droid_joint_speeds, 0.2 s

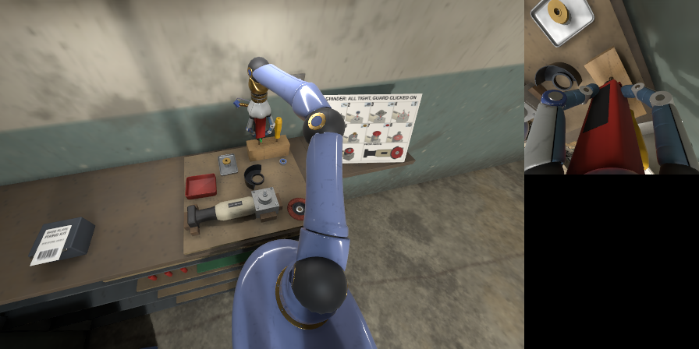R joints -154 -58 -119 55 -48 87 79, 657 -20 159, 0 1 -100, 50 -86 0, 39, tips 0 -29 145, 21 12 145, -24 16 145. Torso joints 578. Base. Head -14 52. Camera 15 132 696, 60 -15 -78, -25 -97 0

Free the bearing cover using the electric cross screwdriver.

[-0.11, 0.06, 0.04, -0.33, 0.02, 0.29, -0.12, 0.83, 0.000, 0.000, 0.000, 0.000, 0.000, 0.000, 0.000, 0.000, 0.000, 0.000, 0.000, 0.000, 0.00, 0.00, 0.00]
